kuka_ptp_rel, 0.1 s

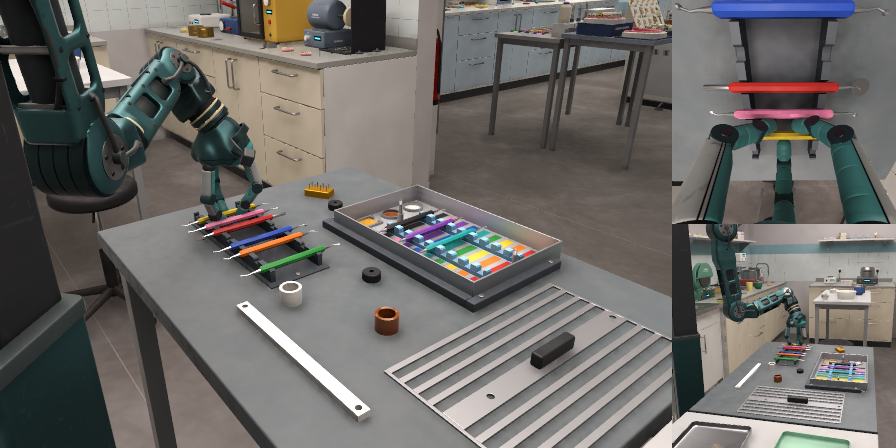R joints -3 1 107 -38 -95 -112, 402 -48 28, 0 1 -100, -31 95 1, 22, tips 0 -19 153, 17 10 153, -17 10 152. Torso joints 819. Base. Camera -418 -412 402, 89 19 -42, 20 -98 -2

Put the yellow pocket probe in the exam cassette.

GRIP(11.9)
